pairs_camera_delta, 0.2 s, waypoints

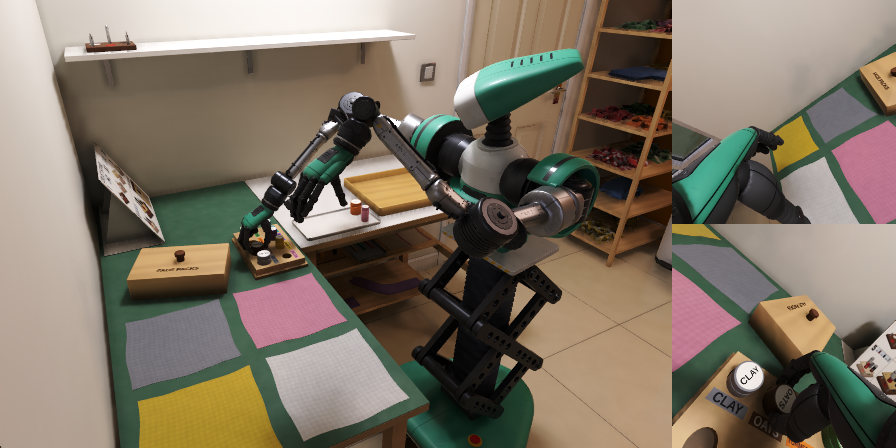R -250 73 1485, -1 88 47, -90 20 -39, 35, tips 14 20 124, 23 69 126, 6 71 125, -10 43 56, -22 42 51. L -35 -36 1005, 0 89 46, 86 -24 45, 96, tips 15 12 123, 21 -106 124, 4 -106 125, -13 -107 122, -28 -104 102. Base. Camera 815, 0 -88 -47

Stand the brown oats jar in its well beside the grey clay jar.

R: position x=+0 y=+0 z=+0 rotation rx=+0.0 ry=+0.1 rz=+0.0 grip=-15 thumb thumb_x=+1 thumb_y=+11 thumb_z=-2 index index_x=+0 index_y=-4 index_z=-1 middle middle_x=+0 middle_y=-6 middle_z=-2 ring ring_x=+0 ring_y=-1 ring_z=+0 little little_x=+1 little_y=-1 little_z=+1 | L: position x=+0 y=+0 z=+0 rotation rx=+0.3 ry=-0.1 rz=+0.1 | base forward=+0 left=+0 turn_left=+0.0
